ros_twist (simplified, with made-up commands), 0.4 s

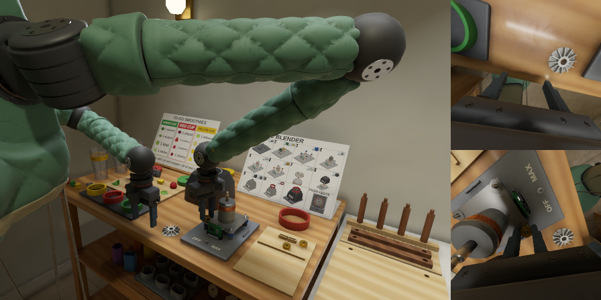R 415 -402 68, -1 -1 -100, -81 59 0, 23. L 356 -204 48, 0 -1 -100, -29 -96 1, 74. Base. Camera -313 -654 524, 93 25 -28, 27 -96 3

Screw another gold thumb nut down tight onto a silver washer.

right_twist: {linear: {x: -0.002, y: -0.003, z: -0.003}, angular: {x: -0.01, y: 0.02, z: -0.18}}
right_gripper: {position: 0.016}
left_twist: {linear: {x: 0.001, y: 0.001, z: 0.000}, angular: {x: 0.00, y: 0.00, z: 0.00}}
left_gripper: {position: 0.074}
cmd_vel: {linear: {x: 0.000, y: 0.000}, angular: {z: 0.000}}
